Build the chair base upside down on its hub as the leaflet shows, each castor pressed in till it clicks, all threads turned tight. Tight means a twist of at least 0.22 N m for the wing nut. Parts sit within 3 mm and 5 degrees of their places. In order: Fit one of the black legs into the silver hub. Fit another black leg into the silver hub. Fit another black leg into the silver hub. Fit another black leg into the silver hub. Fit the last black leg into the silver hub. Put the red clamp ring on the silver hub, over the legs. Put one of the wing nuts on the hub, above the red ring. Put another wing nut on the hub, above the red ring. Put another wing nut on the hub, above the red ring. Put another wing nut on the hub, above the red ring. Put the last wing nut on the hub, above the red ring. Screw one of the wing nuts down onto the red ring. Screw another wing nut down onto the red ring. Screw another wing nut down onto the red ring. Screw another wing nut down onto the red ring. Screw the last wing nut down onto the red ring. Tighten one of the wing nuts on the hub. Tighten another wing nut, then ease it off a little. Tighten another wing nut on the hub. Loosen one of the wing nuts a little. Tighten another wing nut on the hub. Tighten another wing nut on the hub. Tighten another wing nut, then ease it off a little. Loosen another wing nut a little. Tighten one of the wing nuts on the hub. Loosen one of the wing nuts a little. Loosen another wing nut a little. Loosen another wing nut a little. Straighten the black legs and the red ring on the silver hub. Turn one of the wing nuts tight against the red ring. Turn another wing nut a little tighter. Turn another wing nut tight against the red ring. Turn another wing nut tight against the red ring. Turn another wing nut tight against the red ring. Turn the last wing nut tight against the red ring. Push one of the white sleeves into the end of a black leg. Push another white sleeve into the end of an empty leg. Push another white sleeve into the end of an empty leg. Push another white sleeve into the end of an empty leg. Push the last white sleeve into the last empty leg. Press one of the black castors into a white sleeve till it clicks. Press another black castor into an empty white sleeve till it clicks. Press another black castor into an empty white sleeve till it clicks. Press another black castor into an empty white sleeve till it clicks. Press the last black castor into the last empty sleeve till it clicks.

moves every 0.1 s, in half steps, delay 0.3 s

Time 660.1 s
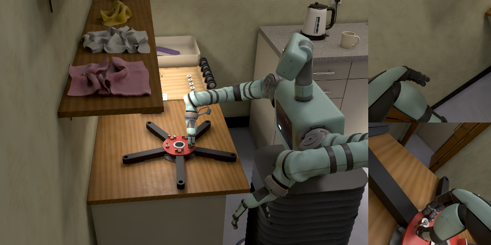C533 R511771619500600501485500401022t512522604i520556606m505557605e571738683 L548709441500600500596500528080t513510603i518411604m503410605e644655453

R501498497498578501500m500497500
R501498497499576503500e508532480
R501498497501572502500m499496499
R499498498500564500500t505503500
R499498498498554501500t507503500
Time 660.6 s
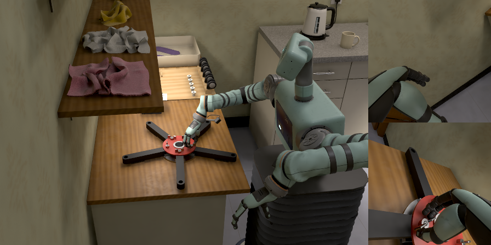C533 R511771618500600500417500444024t510521605i520556606m507558606e579743684 L548709441500600500596500528080t513510603i518411604m503410605e644655453

R500498500500542500500t509504500
R501498502500524500500t511505500m498495498
Rt512506500
Rt514506500m498494498
Rt515507500
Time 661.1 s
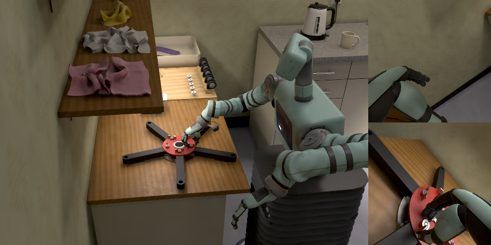C533 R511771617499600500400499490025t506520604i520556606m507558606e577750677 L548709441500600500596500528080t513510603i518411604m503410605e644655453

Rt516507499m497493498
Rt517507498m497493497
Rt517508498m497492497
Rt518508498m497492497
R501498502t518509498m497492497
